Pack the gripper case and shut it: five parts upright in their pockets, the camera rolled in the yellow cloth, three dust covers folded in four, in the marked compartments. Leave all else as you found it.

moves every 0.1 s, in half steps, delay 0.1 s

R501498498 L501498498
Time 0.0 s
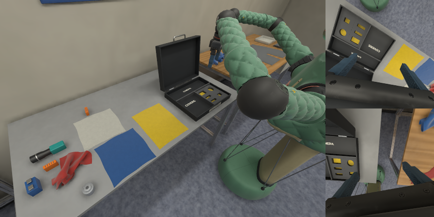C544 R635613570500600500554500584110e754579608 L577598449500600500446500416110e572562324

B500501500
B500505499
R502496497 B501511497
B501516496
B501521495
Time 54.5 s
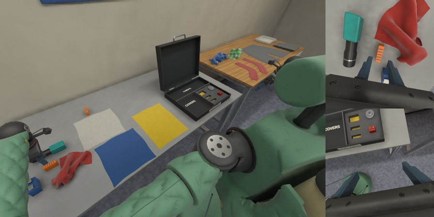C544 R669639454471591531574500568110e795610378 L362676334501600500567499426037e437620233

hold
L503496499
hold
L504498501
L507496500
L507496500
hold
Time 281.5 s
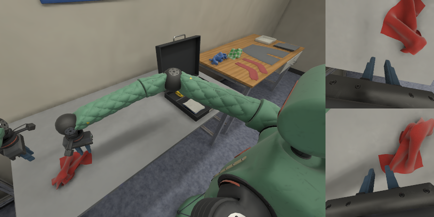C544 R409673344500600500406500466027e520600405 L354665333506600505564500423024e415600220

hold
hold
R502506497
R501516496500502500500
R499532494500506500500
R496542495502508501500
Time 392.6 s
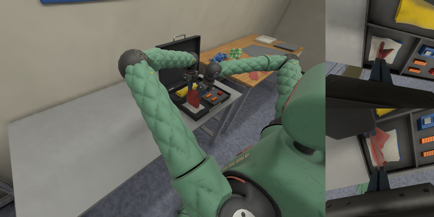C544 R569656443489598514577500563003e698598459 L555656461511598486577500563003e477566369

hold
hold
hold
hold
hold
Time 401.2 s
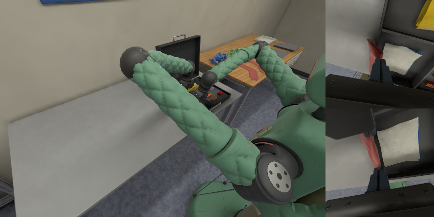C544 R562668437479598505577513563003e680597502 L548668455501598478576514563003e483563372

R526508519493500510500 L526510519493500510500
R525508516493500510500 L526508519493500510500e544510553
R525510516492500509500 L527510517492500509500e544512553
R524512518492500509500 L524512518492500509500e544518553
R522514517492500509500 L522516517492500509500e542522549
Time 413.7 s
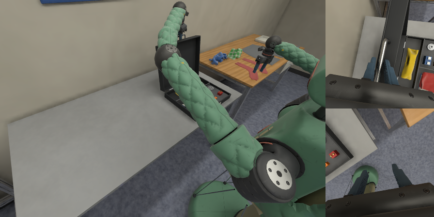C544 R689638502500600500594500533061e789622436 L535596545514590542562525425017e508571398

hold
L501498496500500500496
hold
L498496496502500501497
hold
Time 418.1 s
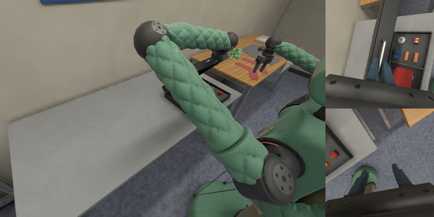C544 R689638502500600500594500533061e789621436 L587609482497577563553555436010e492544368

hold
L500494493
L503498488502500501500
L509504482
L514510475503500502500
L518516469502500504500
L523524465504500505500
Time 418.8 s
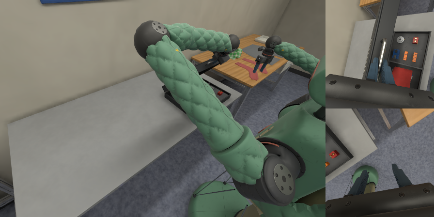C544 R689638502500600500594500533061e789621436 L590612479496576565553557437010e493543369

L526532460504500505500
L530536458504500505500e520504525
L528540456504500505500e523504527
L528544456506502506500e524508530
L527546458506502506500e524512532
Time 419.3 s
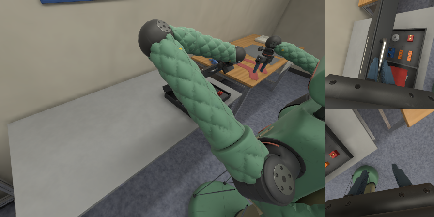C544 R689638502500600500594500533061e789621436 L597622471493573568551561440010e497544373

L527548458506500506500e526516536
L525548461504500505500e527518539
L525552461504500505500e528522542
L523554465504500505506e529524543
L522554466506500506500e531528544
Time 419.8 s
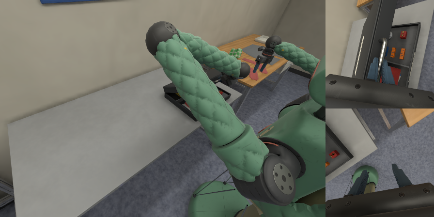C544 R689638502500600500594500533061e789621437 L604637462490569572548567443010e503548381

L520556470506500506500e530530546
L517556470504500505500e533532545
L515554474504500505500e529534543
L514554475504500505500e529536543
L513554477504500505500e530538541
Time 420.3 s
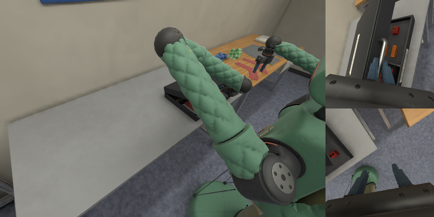C544 R689638502500600500594500533061e789621437 L609652456487564576545572447010e510555391

L510552480504500505500e530536539
L509546482504500505500
L505542484502500504500
L504540486502500504500
L503536488501500506500
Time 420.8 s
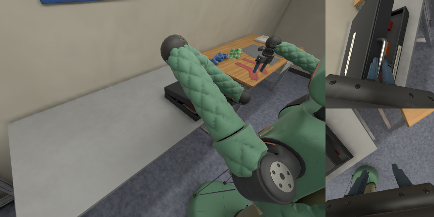C544 R689638502500600500594500533061e789622437 L612665453485561578543575449010e515564399

L503532488501500506500e524524525
L502526489e520522520
L501524491501500503500e520520518
L501520491501500503500
L501518491501500503500
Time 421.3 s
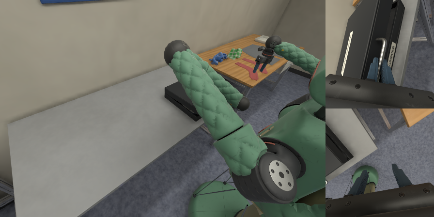C544 R689638502500600500594500533061e789621437 L612673452484559579541577451010e518568403

L500516493501500503500
L500512493
L500508493
L500506493
L500506493501500503500
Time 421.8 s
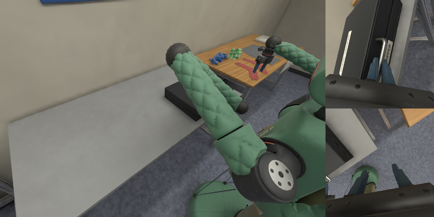C544 R689638502500600500594500533061e789621437 L613678452484558580540578452010e520571405

L499504494
hold
L499498494
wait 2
L499500494499500502510
L499500494499500502509
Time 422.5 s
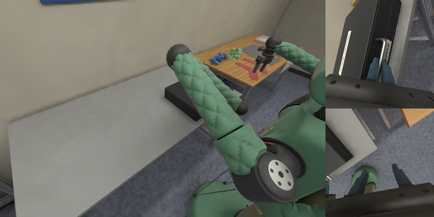C544 R689638502500600500594500533061e789621437 L613679452483557581540579453010e521573406

hold
hold
hold
hold
hold
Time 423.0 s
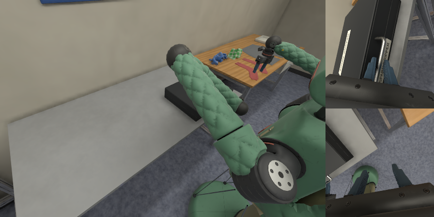C544 R689638502500600500594500533061e789621437 L613680451483557580539579452019e521573406

hold
L501496496
L501494491
L502488487500500500503
L503484481e507490500
L505480474500500500504
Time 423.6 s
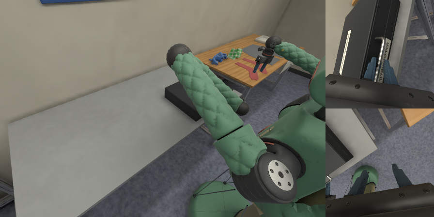C544 R689638502500600500594500533061e789621437 L613678449483557580539579452022e521571406

L507480471
L504474472498498499505
L501466472494496498500
L497450472489496495512
L491434473483494494500e465458463
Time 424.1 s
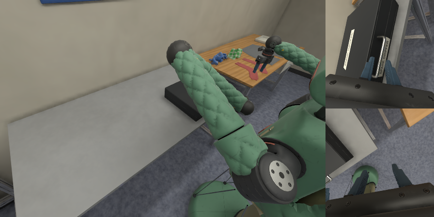C544 R689638502500600500594500533061e789621437 L614672443482560578541577450038e521568404

L486422474477492492511e456450450
L485420476473490490500e451452447
L480422480472492489500e443464441
L472418481468494486500e434468433
L466418483467494485506
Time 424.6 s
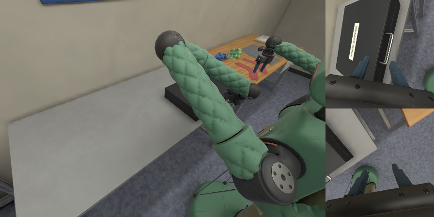C544 R689638502500600500594500533061e789621437 L609650437484579559551557436051e504554387

L462416485467494485500
L463420483467494485500
L465422484468494486500
L470434488473496487503
L479454491481498492500
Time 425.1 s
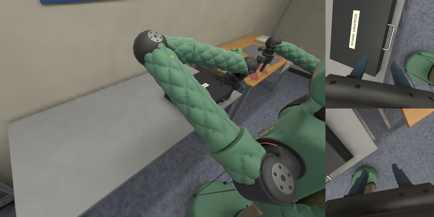C544 R689638502500600500594500533061e789621436 L600630433493594533560530426060e489552370

L489474495489498495500
hold
L499496497
hold
hold
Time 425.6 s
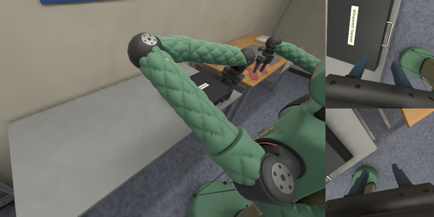C544 R689638502500600500594500533061e789621436 L599627433495596528562525425060e487552369

hold
hold
hold
hold
hold
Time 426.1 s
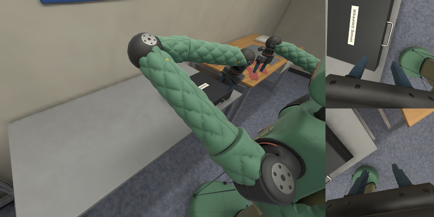C544 R689638502500600500594500533061e789621436 L598627433495596528562525426060e487552369

done
